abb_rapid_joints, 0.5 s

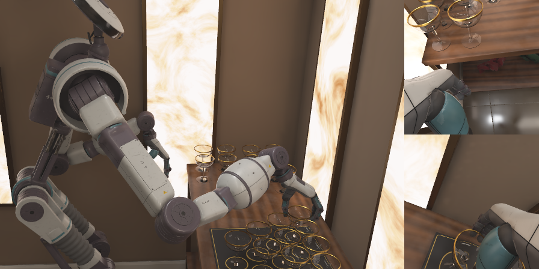R joints 53 46 -29 99 23 -81 55, 770 -405 833, 0 1 -100, 87 -49 0, 74, tips 22 12 153, 30 107 155, 6 106 155. L joints 5 14 4 136 24 -104 23, 365 209 747, -42 -26 -87, -89 -8 46, 119, tips 21 14 152, 30 -130 154, 6 -130 154. Torso joints 467. Base. Camera -86 -1654 1732, 32 87 -38, 94 -33 4
T_ROB_R: MoveAbsJ [53.0,45.6,-28.6,99.2,22.9,-81.0,55.3], vmax, fine, tool0;
T_ROB_R: g_MoveTo 74.1;
T_ROB_R: Set_thumb [21.7,11.8,153.1];
T_ROB_R: Set_index [30.2,107.0,154.7];
T_ROB_R: Set_middle [5.6,105.5,154.8];
T_ROB_L: MoveAbsJ [5.2,14.2,3.6,136.5,24.1,-103.8,23.4], vmax, fine, tool0;
T_ROB_L: g_MoveTo 119.0;
T_ROB_L: Set_thumb [21.4,13.5,151.9];
T_ROB_L: Set_index [29.9,-129.6,153.6];
T_ROB_L: Set_middle [5.8,-130.1,154.5];
Set_torso [467.0];
Set_base [0.0,0.0,0.0];

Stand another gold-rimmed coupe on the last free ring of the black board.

T_ROB_R: MoveAbsJ [52.8,45.6,-28.6,99.2,22.8,-80.8,55.3], vmax, fine, tool0;
T_ROB_R: g_MoveTo 77.3;
T_ROB_R: Set_thumb [21.6,10.6,153.1];
T_ROB_R: Set_index [30.2,108.8,154.6];
T_ROB_R: Set_middle [5.8,106.3,154.7];
T_ROB_L: Set_middle [5.7,-130.1,154.5];
